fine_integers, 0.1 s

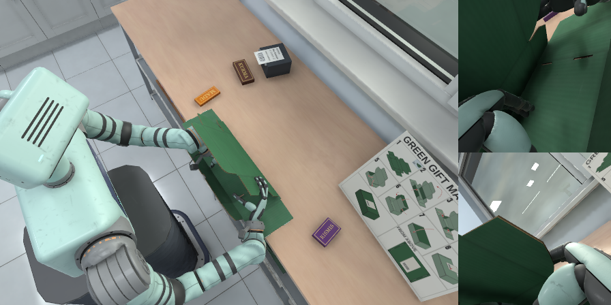R 441 -127 84, -1 100 9, 98 -2 22, 81, tips 12 -11 103, 17 79 106, 3 90 105. L 435 13 14, 0 -1 -100, -86 51 -1, 81, tips 13 11 103, 18 -90 104, 4 -91 105. Base. Camera 219 -424 1021, 23 42 -88, 84 -54 -4
44085,-12685,8365,-10280,-12958,-14177,8060,1246,-1082,10304,1744,7939,10625,340,8971,10485,43513,1344,1379,15596,-27216,221,8060,1274,1116,10303,1811,-8953,10409,364,-9060,10490,0,0,0

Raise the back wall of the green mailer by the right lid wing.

44291,-12707,8416,-10358,-12865,-14088,8060,1238,-1092,10299,1670,7600,10680,314,8906,10505,43485,1455,534,15494,-27007,-258,8060,1259,1125,10307,1805,-8965,10409,353,-8675,10691,-3,6,0
